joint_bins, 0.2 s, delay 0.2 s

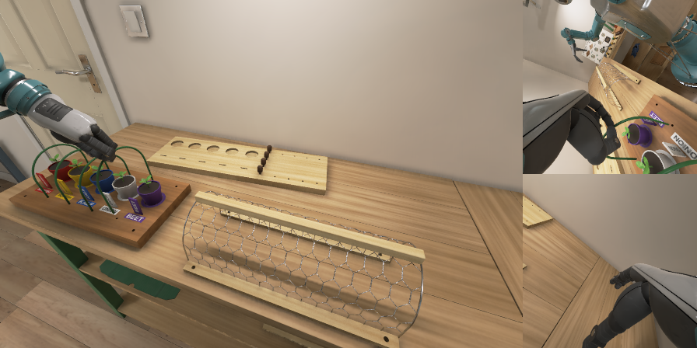R joints 89 54 -27 118 70 -115 43, 502 -308 239, 0 0 -100, 100 0 0, 96, tips 15 -12 123, 21 106 124, 4 106 125. L joints 91 103 -62 93 137 -85 -93, 402 494 163, 34 -5 -94, -13 99 -10, 0, tips 18 -38 106, 20 -52 108, 7 -45 63. Torso joints 172. Base. Head 27 37. Camera 206 40 417, 70 37 -61, 46 -89 0

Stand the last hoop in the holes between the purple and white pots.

128 128 128 128 128 128 128 255 128 128 128 128 128 128 128 128 128 128 128 128 128 128 128 128 0 128 128 128 128 128 128 128 128 128 128 128 128 128 128 128
